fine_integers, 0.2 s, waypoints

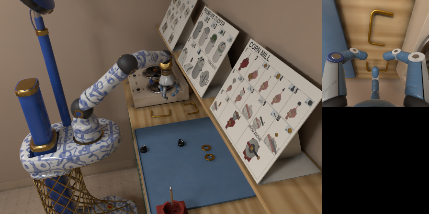R 528 181 117, -1 1 -100, 49 87 0, 40, tips 0 -28 133, 24 14 132, -24 14 133. Base. Camera 260 -1431 1034, 12 85 -52, 98 -18 -8
52841,18060,11706,-7985,-30307,-54,3984,0,-2827,13300,2365,1405,13226,-2433,1383,13280,0,0,0

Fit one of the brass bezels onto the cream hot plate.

52963,13991,10736,-7920,-30438,-85,5194,0,-3427,13500,2965,1705,13526,-2933,1683,13480,2,-75,0
